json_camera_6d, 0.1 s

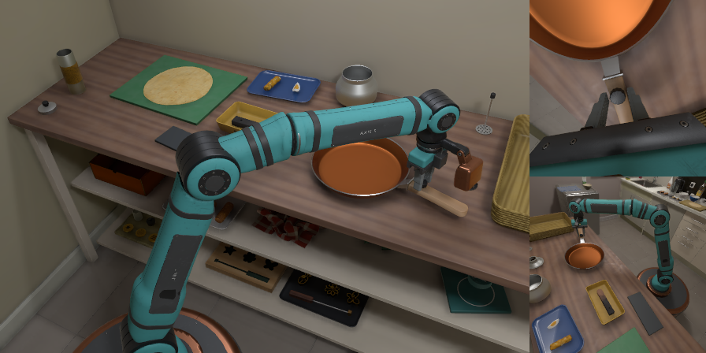R 414 13 1369, 6 74 67, 72 -50 49, 34. Camera 1034, -7 -74 -67
{"arm": {"position": [0.414, 0.013, 1.369], "rotation": [-0.696, -0.450, 0.560, 0.716, -0.501, 0.486], "gripper": 0.034}}

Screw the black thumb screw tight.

{"arm": {"position": [0.414, 0.013, 1.369], "rotation": [-0.977, -0.090, 0.195, 0.204, -0.670, 0.714], "gripper": 0.034}}
